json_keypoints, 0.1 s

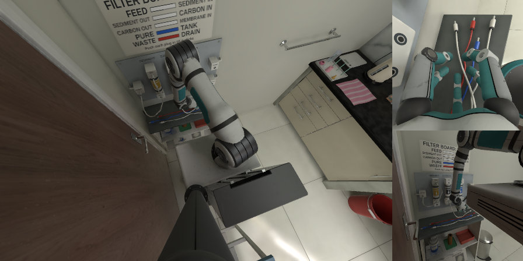R 572 -35 105, 35 -61 -71, -56 47 -68, 41, tips 0 -29 146, 27 -9 146, 16 23 147, -17 23 146, -27 -9 147. Base. Camera -4 170 1013, 34 -12 -93, -31 -95 0
{"arm": {"points": [529.9, 37.6, 190.6, 589.4, -49.6, 125.8, 555.2, -20.6, 84.2], "thumb": [0.0, -28.8, 146.2], "index": [26.7, -9.1, 146.5], "middle": [16.4, 22.9, 146.6], "ring": [-17.2, 23.1, 146.5], "little": [-27.2, -8.8, 146.7]}, "base": [0.0, 0.0, 0.000]}

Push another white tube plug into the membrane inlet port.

{"arm": {"points": [534.2, 28.1, 175.0, 584.0, -65.0, 110.3, 556.9, -29.8, 67.9], "thumb": [0.0, -28.9, 146.2], "index": [26.8, -9.1, 146.4], "middle": [16.4, 23.0, 146.6], "ring": [-17.9, 23.7, 146.9], "little": [-27.1, -8.7, 146.7]}}
